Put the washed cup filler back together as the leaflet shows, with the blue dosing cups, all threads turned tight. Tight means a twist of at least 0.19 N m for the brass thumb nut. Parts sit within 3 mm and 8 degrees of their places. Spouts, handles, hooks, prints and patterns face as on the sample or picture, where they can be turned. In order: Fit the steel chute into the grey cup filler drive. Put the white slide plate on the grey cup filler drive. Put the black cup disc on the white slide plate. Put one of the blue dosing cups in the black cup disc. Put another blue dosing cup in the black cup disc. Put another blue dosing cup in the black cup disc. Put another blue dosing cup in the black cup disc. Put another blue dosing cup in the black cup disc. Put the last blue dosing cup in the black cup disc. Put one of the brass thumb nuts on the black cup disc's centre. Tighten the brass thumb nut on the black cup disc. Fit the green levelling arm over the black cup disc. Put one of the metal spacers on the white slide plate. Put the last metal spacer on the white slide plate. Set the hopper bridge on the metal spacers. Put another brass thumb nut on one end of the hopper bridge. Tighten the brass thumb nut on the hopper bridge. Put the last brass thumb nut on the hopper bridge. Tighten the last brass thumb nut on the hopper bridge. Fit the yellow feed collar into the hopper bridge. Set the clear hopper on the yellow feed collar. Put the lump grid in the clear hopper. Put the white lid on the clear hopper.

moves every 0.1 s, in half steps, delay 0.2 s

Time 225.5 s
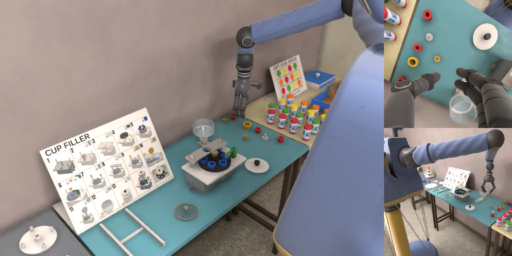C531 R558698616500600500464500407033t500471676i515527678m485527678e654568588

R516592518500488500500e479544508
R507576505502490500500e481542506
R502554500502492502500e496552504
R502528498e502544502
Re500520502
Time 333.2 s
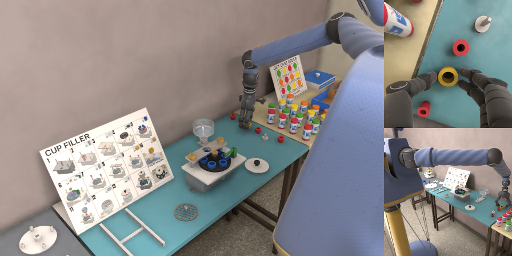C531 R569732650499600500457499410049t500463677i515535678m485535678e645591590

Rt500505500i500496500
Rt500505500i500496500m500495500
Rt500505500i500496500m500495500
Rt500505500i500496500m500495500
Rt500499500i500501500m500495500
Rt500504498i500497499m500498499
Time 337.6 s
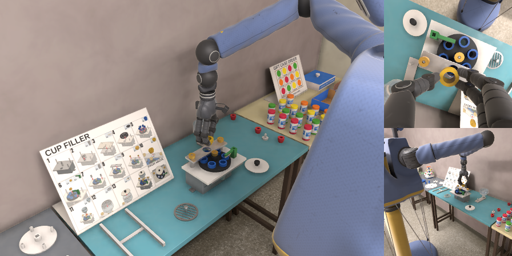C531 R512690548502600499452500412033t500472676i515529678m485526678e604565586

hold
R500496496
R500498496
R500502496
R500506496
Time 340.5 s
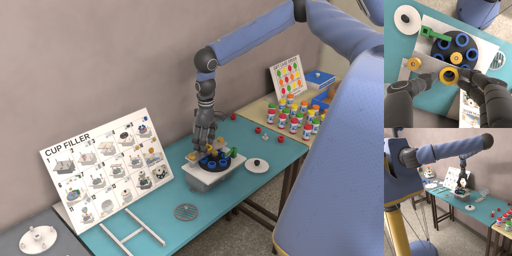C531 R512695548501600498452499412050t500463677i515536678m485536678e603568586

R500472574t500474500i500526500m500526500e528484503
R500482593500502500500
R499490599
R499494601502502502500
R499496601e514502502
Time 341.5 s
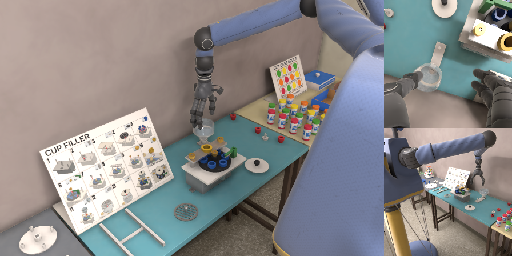C531 R511689596501600499449499414113t500431677i515567678m485567678e612565587

R499544566
R500542540
R500534514
R500516500
R502502496
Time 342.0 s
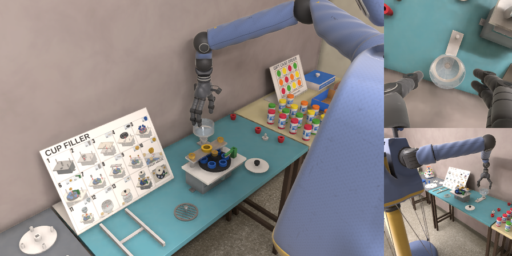C531 R511700612500600499448499414113t500431677i515567678m485567678e609572588

R502498496502502500500
hold
hold
R496512498t500501500
R496528498t500505500i500497500m500497500
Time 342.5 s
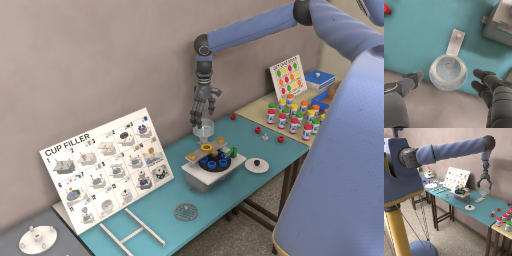C531 R511701612500600500448500415113t500431677i515567678m485567678e609572588

R496534498502500502500t500501500i500499500m500500499
R498528498t500504500i500496500m500496500
R502522496t500499500i500499500m500500501
R502518496i500501500m500500501
Ri500501500m500501500
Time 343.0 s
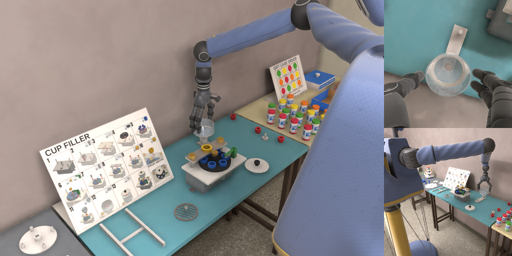C531 R511709613500600500447500415107t500435677i515564678m485565678e608577588

hold
Rt500504500i500496500m500497500
Rt500505500i500495500m500496500
Rt500505500i500495500m500496500
R500498498i500495500m500496500
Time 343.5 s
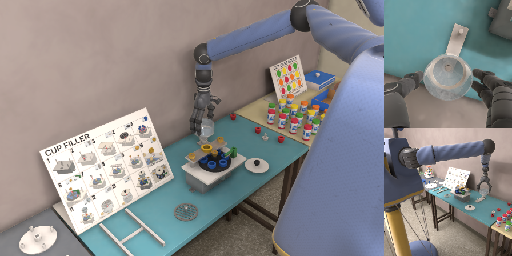C531 R511711613499600500448500415104t500436677i515563678m485563678e608578588

Ri500495500m500496500
Rt500502500i500499500m500495500
Rt500498500i500501500
Rt500499500i500499500m500500499
Rt500507500i500494500m500496500
Rt500514500i500489500m500491500
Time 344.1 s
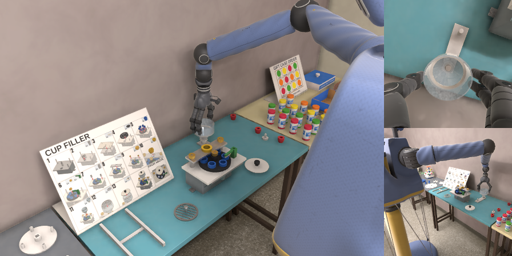C531 R511711613499600500448500415100t500437677i515560678m485559678e607578588

Rt500518500i500486500m500487500
hold
Rt500518499i500485499m500486499
Rm500486500
hold
R500494496e488496497
R500478496e496490498
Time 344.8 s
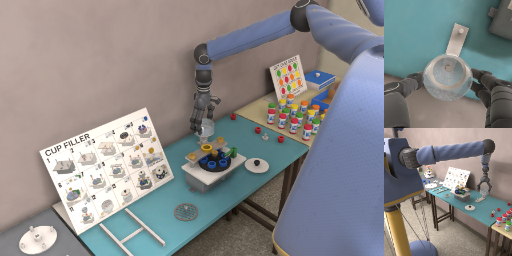C531 R511711613499600500448500415095t500440677i515557678m485557678e607578588

R500460496e498484498
R500448498e500480498
R500440496
R499422492
R500406486
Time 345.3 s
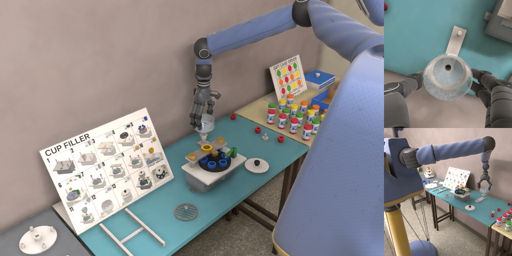C531 R510701613499600501448500415095t500440677i515557678m485557678e609572588

R501396474500502498500e509450493
R501398456e509448491
R499410436500502498500e511458493
R499426420500502498500e507460491
R500446405e499446486
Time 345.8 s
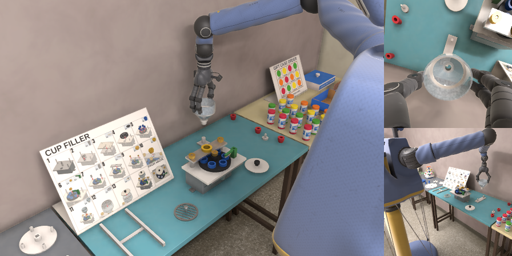C531 R511676603499600501446500416095t500440677i515557678m485557678e615558586

R501464393498502498500e495454487
R502480389e493478493
R502492385498502498500e490496497
R500496387e484500498
R500500387500502500500e480502498
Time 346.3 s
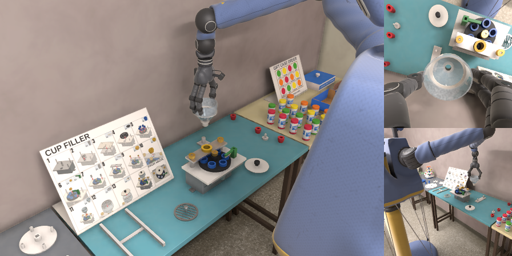C531 R511667576500600501445501417095t500440677i515557678m485557678e615548583

R501502393e480504498
R501504399498502498500e474504497
R500506424e478508498
R501508452e484510500
R501506476
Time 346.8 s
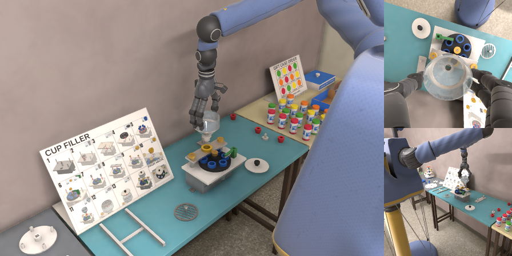C531 R512669550500600502443502418095t500440677i515557678m485557678e608548582

hold
hold
hold
R500498496
R497502494
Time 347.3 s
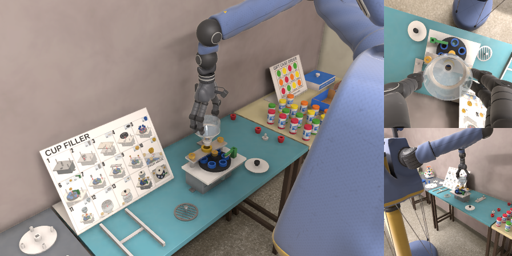C531 R512670547501600501443501418095t500440677i515557678m485557678e607548582

R497504494500500502500
R500506496
R502506498
R500508496502500500500
R500508496
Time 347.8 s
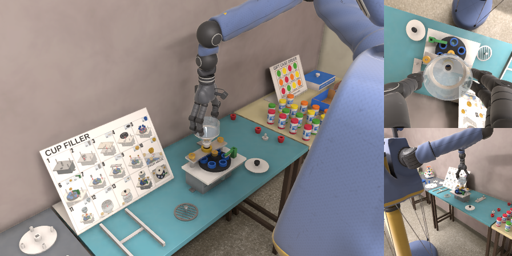C531 R512672547500600501443500417095t500440677i515557678m485557678e607550582

R500506496502500502500
R500506498
R500506498
R500506496
R500508496
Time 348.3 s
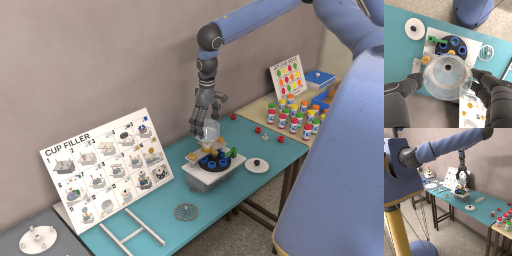C531 R512675547499600502443501418095t500439677i515557678m485557678e606551583

R500508496
R500506496
R500506496
R500508496
R500506496
